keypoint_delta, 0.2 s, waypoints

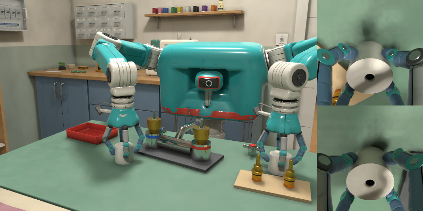R -97 306 765, 0 100 1, 97 0 23, 46, tips 0 -30 123, 30 0 123, 0 29 123, -29 0 123. L 312 302 693, 1 100 0, 31 0 95, 46, tips 0 29 123, 29 0 122, 0 -31 122, -30 0 123. Base. Camera 338, 0 23 97, 100 0 0

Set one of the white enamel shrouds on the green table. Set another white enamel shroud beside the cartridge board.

R501499501513500503485501497t500513496i483499494m500483494r517499494 L500501500495499486505499514t500488495i483500494m500517494r517500494 B500500500
